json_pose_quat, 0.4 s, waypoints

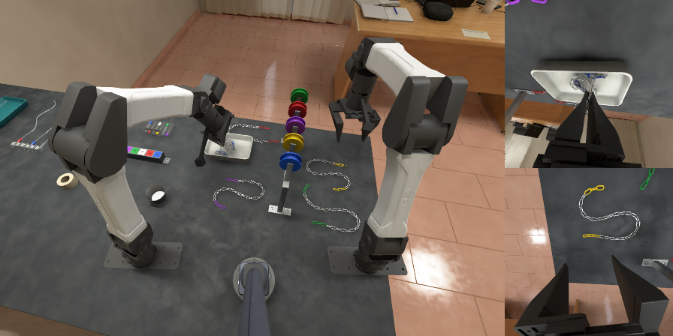R 398 -297 112, -10 -4 -99, -4 100 -4, 75. L 418 120 52, 41 -25 -88, 43 90 -6, 7. Camera -88 2 635, 57 1 -82, 2 -100 0
{"right": {"position": [0.398, -0.297, 0.112], "rotation": [0.050, 0.019, -0.998, 0.020], "gripper": 0.075}, "left": {"position": [0.418, 0.120, 0.052], "rotation": [0.233, 0.207, 0.947, -0.081], "gripper": 0.007}}

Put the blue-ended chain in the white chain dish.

{"left": {"position": [0.420, 0.120, 0.045], "rotation": [0.227, 0.210, 0.948, -0.079], "gripper": 0.000}}
